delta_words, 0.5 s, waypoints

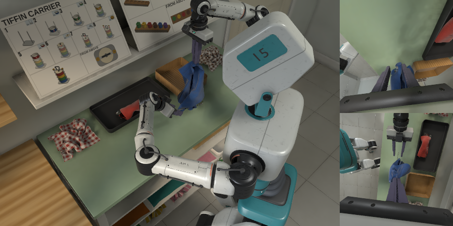R 119 816 1065, 0 100 -1, -65 1 76, 2. L 36 1061 985, 47 74 47, -68 -4 74, 43. Base. Camera 1942, 0 74 67, 100 0 0

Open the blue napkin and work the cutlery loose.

R right 0 close 2 L right 7 down 7 away 8 tipaway 0 close 3 B500500500
